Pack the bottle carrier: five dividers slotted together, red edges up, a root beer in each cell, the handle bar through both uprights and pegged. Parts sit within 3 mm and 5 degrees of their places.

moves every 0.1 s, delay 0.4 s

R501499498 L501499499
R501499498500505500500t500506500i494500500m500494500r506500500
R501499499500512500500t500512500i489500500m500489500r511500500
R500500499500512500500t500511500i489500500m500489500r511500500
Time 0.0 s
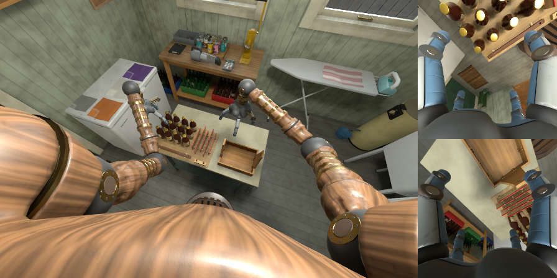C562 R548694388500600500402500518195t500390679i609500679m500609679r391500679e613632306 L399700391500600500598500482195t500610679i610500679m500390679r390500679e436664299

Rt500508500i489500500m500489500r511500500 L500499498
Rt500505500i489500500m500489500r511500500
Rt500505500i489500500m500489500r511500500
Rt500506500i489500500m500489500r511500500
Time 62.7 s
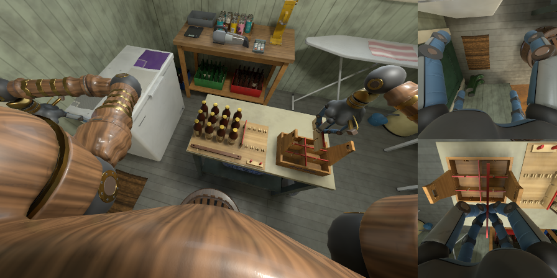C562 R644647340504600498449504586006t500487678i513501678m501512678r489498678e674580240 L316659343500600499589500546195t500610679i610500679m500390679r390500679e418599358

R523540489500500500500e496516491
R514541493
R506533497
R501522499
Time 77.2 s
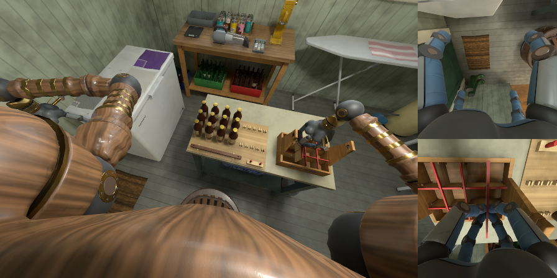C562 R635678340494600500449497586005t500487678i513500677m501512678r488499677e668601240 L316659343500600499589500546195t500610679i610500679m500390679r390500679e418599358

Rt501513493r515510491
R499503499500500499500t501520487i472490480m493473481r525509483
R499510500500499498500t502526482i465491472m493465473r532509475
R499513500500499498500t502526481i464491470m493465472r533509474
R500512499t502525481
R500508499t502525482i464490471
R500505499t502525482
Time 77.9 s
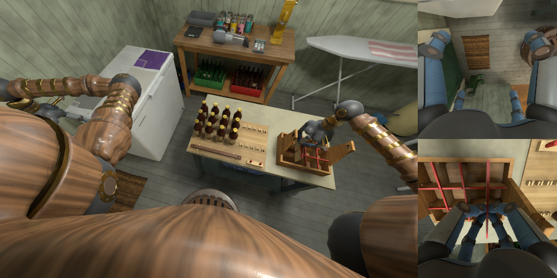C562 R635680340495600500449498586005t500488678i512501677m501512678r488499677e668602241 L316659343500600499589500546195t500610679i610500679m500390679r390500679e418599358

Rt502525482r532510475
R500500499t502525482i464489471
Rt502525482
Rt502525482
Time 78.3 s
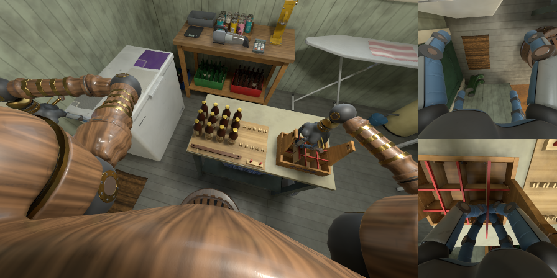C562 R635685341496600500448498586004t500488677i512501677m501512677r489499677e667604241 L316659343500600499589500546195t500610679i610500679m500390679r390500679e418599358

Rt502525482m492465472
R500500499t502525482
R500501498500499500500t502525482r532511475
R500503498t502525482i464488471
R500504499t502525482
R500504499t502525482
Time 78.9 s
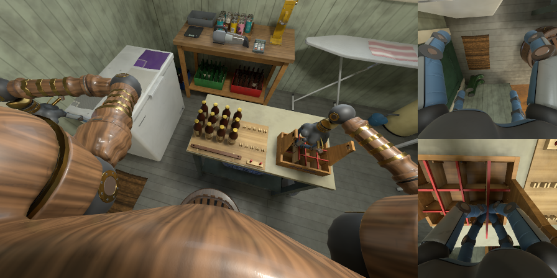C562 R635685341496600500448498586004t500488677i512501677m501512677r489499677e667604241 L316659343500600499589500546195t500610679i610500679m500390679r390500679e418599358

R499503499t502525482
Rt502525482
Rt502525482m491465472
R500499499t502525482i464487470r532512475
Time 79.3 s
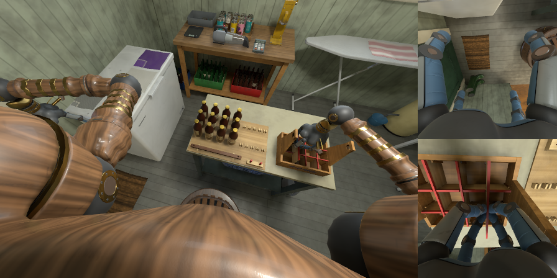C562 R635687341496600499448498585004t500488677i512501677m501512677r489499677e667605241 L316659343500600499589500546195t500610679i610500679m500390679r390500679e418599358

Rt502525482
Rt502525482
R500503499t502525482
R500510499t502525482
R500516499t502525482
R500518499t502525482
R500518499t502525482i464486470r532513475
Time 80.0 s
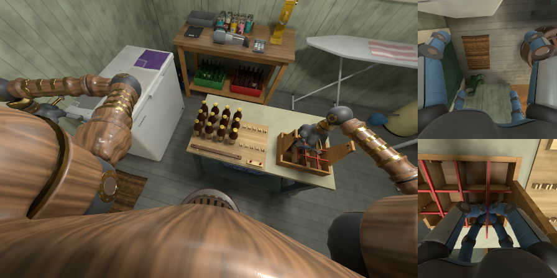C562 R635688341496600500447498585004t500488677i512501677m501512677r489499677e666606241 L316659343500600499589500546195t500610679i610500679m500390679r390500679e418599358

R500515499t502525482m490465472
R500510499t502525482e498502503
Rt502525482
Rt503525482
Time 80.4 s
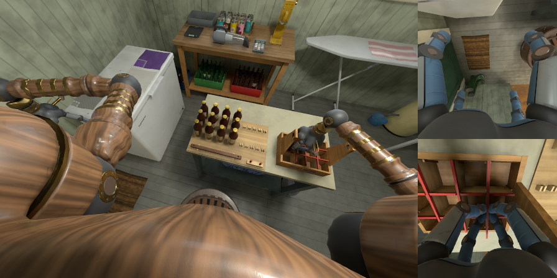C562 R635695341496600499447498585004t500488677i512501677m501512677r489499677e665610241 L316659343500600499589500546195t500610679i610500679m500390679r390500679e418599358

Rt503525482
Rt503525482
Rt501513492i479494486m496481488r517504489
Rt500501500i499500500m500499500r501500500
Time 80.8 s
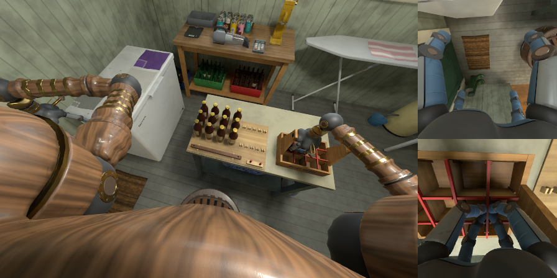C562 R635699341496600500448498585004t500488677i512501677m501512677r489499677e664610241 L316659344500600499589500546195t500610679i610500679m500390679r390500679e418599358

Rt500499500i501500500m500501500r499500500
R500501499t500499499i501500499m499501499r498501499
Rt500499499i501499499m499501499r498501499
Rt500498499i502499499m499502499r497501500
Rt500493501i507498500m498509500r489502502
Rt500493501i509498501m498510501r486502503
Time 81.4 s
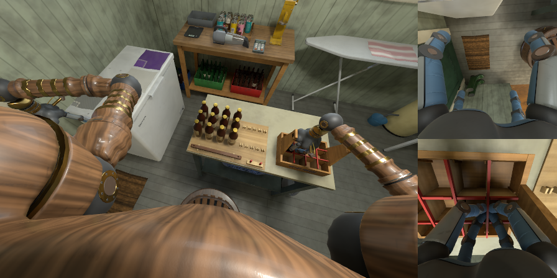C562 R635699341496600500448498585008t500486678i515502678m502514678r488498677e664610241 L316659344500600499589500546195t500610679i610500679m500390679r390500679e418599358

Rt500494501m498512501r484503504
Rt500497501i503500501m497511503r484503505
Rm497511504r484504506
Ri501500501r484504506
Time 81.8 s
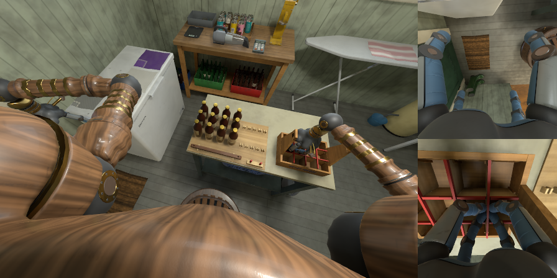C562 R635699341496600500447498585016t500481678i519501677m502517676r487498675e664610241 L316659344500600499589500546195t500610679i610500679m500390679r390500679e418599358

R501501501m497509504r483503507
Ri502498502m498509504r483503507
R502497501m498508504r484503507
R502488500i503498502r484504507
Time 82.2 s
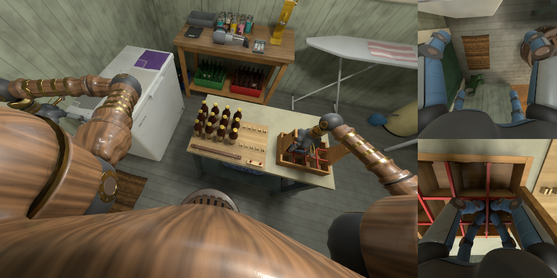C562 R635699341496600500447498585026t500477679i522501678m500522677r481499675e665610241 L317659344500600499589500546195t500610679i610500679m500390679r390500679e419599358

R502476500i503498501
R503464500i501500500m501496499r492503502
R502456499i500500499m502493498r501500499e509479503
R501454499i499501499r510498496e510476504
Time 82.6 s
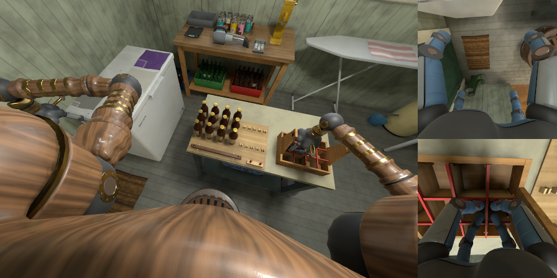C562 R635697341496600500448498585033t500477679i523500679m499529680r473499680e665609241 L316659344500600499589500546195t500610679i610500679m500390679r390500679e419599358

R501455499r511497496
R502457499m500498499r509498497
R502464500
R501475499
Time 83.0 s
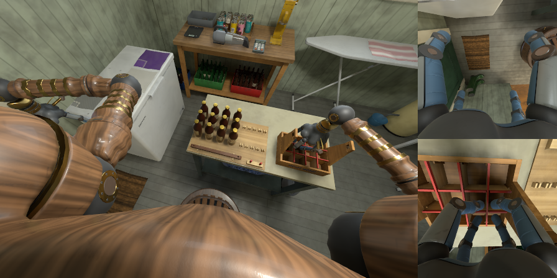C562 R636681341496600500448498585030t500477679i524499679m500526680r465502682e668601240 L316659343500600499589500546195t500610679i610500679m500390679r390500679e418599358

R501486499
hold
hold
hold
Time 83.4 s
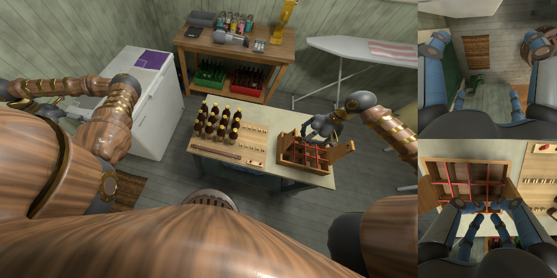C562 R636664341496600500448498585028t500477679i524500679m500524679r476500679e671594241 L316659344500600499589500546195t500610679i610500679m500390679r390500679e418599358

R499499499
hold
R499499499
hold
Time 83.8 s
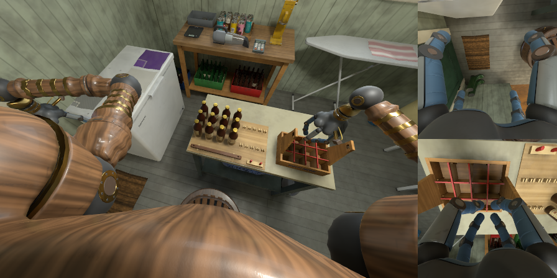C562 R636662341496600499447498585028t500477679i524500679m500524679r476500679e671593241 L316659343500600499589500546195t500610679i610500679m500390679r390500679e418599358

hold
R499488499500500499500t500497500i502500500m500503500r497500500
R497475500499500497500t500493500i507500500m500507500r493500500e504483512
R488466505499500494500e505474523
R477464513498500492500
R466476520498500492500
R458491525498500493500e490487560
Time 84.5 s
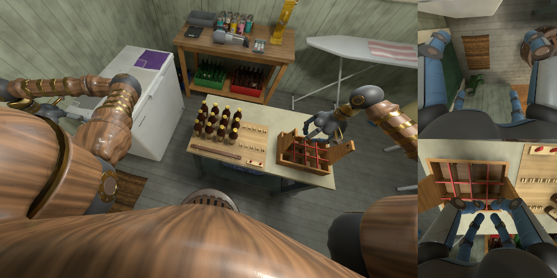C562 R636658341497600499448499585031t500475679i525500679m500525679r475500679e672590243 L316659343500600499589500546195t500610679i610500679m500390679r390500679e418599358

R454500527498500493500e487476565
R454503527498500494500e482477565
R455505526498500494500e476491562
R455507525499500494500e471501559
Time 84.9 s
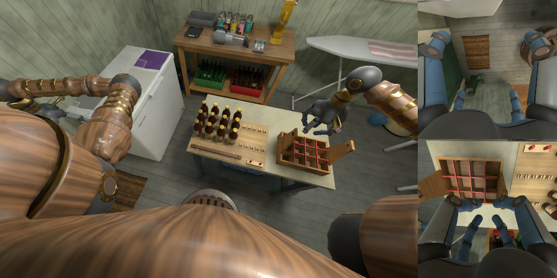C562 R625646348508600497448507585041t500470679i531500679m500531679r469500679e671581263 L316659344500600499589500546195t500610679i610500679m500390679r390500679e418599358

R455509525499500494500e467492559
R456510526499500494500e463483559
R456510526499500494500e459491555
R456510526499500494500e456501550
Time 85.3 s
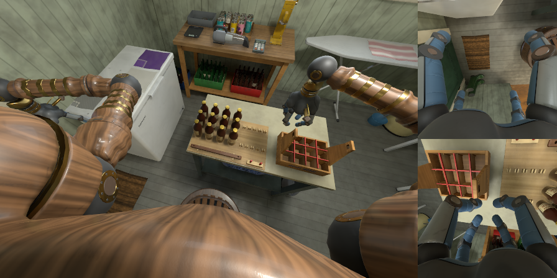C562 R605648359519598494449515585042t500470679i531500679m500531679r469500679e660575290 L316659343500600499589500546195t500610679i610500679m500390679r390500679e418599357

R457510526500500494500e454506545
R457511525500500494500e448504544
R457511525499500494500e445491542
R456510526500500494500e441492539
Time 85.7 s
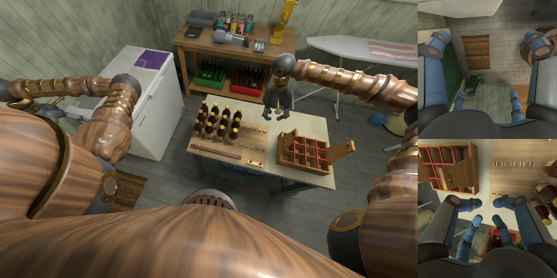C562 R585653371529595491452523585042t500470679i531500679m500531679r469500679e642570314 L316659343500600499589500546195t500610679i610500679m500390679r390500679e419599357

R456510526500500494500e438503534
R457511525499500494500e437510528
R461515524499499495500e439513522
R468520521500499495500e445515515
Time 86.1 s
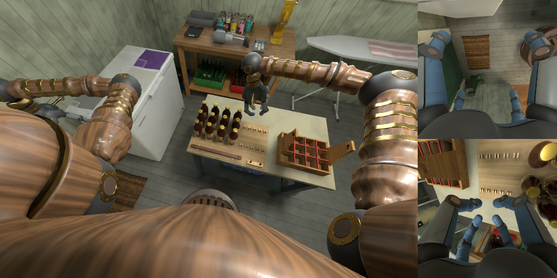C562 R566658383538592489455529584042t500470679i531500679m500531679r469500679e618569332 L316659343500600499589500546195t500610679i610500679m500390679r390500679e419599357

R485520511e466513508
R500518502e488511502
R506510498501499500500e498509499
Re499505499
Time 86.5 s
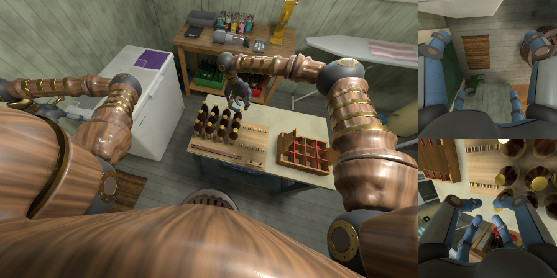C562 R549663393545588486458535584042t500470679i531500679m500531679r469500679e598572340 L317659343500600499589500546195t500610679i610500679m500390679r390500679e419599357

hold
R500500499
R501501499t500503500i497500500m500497500r503500500
R507510497t500505500i495500500m500495500r505500500
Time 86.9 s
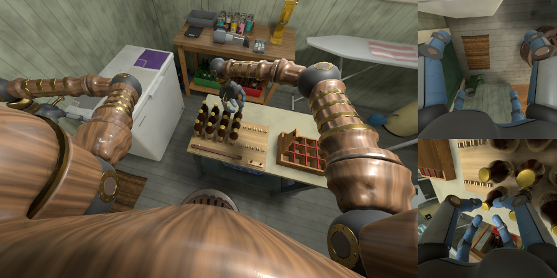C562 R546670396548586487458536583042t500470679i531500679m500531679r469500679e589577342 L317659343500600499589500546195t500610679i610500679m500390679r390500679e419599357

R512518496t500505500i495500500m500495500r505500500
R511516496t500505500i495500500m500495500r505500500
R507508497t500505500i495500500m500495500r501500500
Rt500499500i495500500m500495500
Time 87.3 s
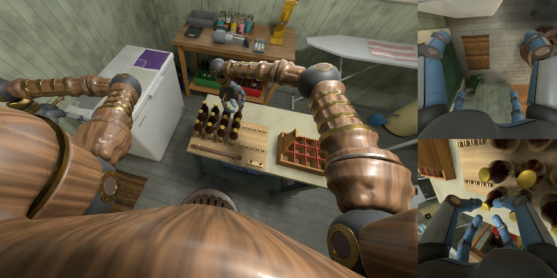C562 R546671396548587487458536583039t500471679i530500679m500530679r470500679e590578342 L317659343500600499589500546195t500610679i610500679m500390679r390500679e419599357

Rt500498500i494500500m500499500
R500499499i494500500
Rt500507498i492500496m500491496r508500497
Rt500517492i480500487m500477487r522500488
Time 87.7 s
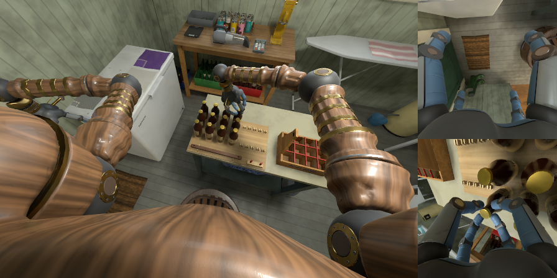C562 R550677395548587487458536583027t500477679i524500679m500524679r474500679e591581341 L317659343500600499589500546195t500610679i610500679m500390679r390500679e419599357

Rt500523487i469500478m500467479r533500480
Rt500517490i476500484m500474484r526500485
Rt500518489i475501484m500473483r527500484
Rt500520487i472501481m500470480r530499481
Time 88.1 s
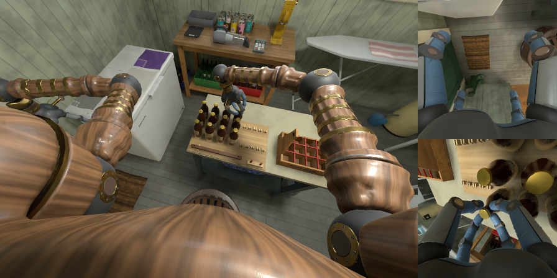C562 R550677395548587487458536583025t500477679i520500679m500522679r475500679e592581341 L317659343500600499589500546195t500610679i610500679m500390679r390500679e419599357

R501497498t500523486i469501478m500466477r533499478
R501488498t500524485i467501477m500465476r535499477e498492501
R504476498t500521487i470501479m499468478r531499480e501486502
R513466495500501500500t500521487i469501478m499466477r532498480e515481498
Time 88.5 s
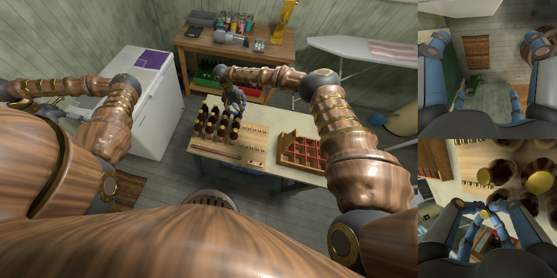C562 R549677395548587488458535584023t500479678i519500678m500521678r476500678e592581341 L317659343500600499589500546195t500610679i610500679m500390679r390500679e419599357

R525463490500501501500t500523486i467501477m499465476r533498479e526480495
R538471486e536484489
R546482483500500501500e540488485
R549488482e542490481
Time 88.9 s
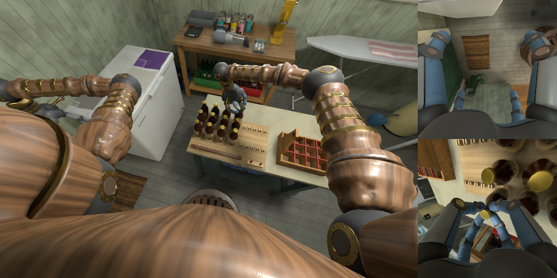C562 R551671395548587488458535584022t500480678i519500678m501521678r477501677e597575340 L317659343500600499589500546195t500610679i610500679m500390679r390500679e419599357

R548487483500501501500e539490480
R547487483e536490479
R547487483499501501500i467502477r533497479e535489477
R548487482e535488475
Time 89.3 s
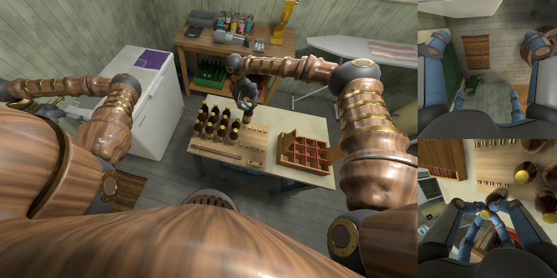C562 R568661389546588489457534584021t500480678i519500678m501521678r477502677e616568333 L317659343500600499589500546195t500610679i610500679m500390679r390500679e419599357

R549487483500500501500m498464476e534489473 Le502501501
R548487483e533491471
R548487483500501501500e530489470
R547489481500501501500e528490469
